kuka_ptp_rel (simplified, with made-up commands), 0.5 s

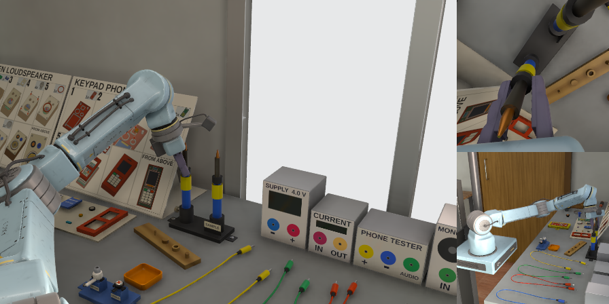R joints -57 93 -118 77 50 121 161, 652 228 146, 26 -24 -94, -67 -74 1, 22. Torso joints 500. Camera -170 -381 568, 80 48 -35, 52 -85 2

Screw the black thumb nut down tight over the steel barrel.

PTP_REL {A1 -0.56, A2 -0.19, A3 0.80, A4 1.64, A5 0.95, A6 -1.33, A7 -2.97}
GRIP(37.3)
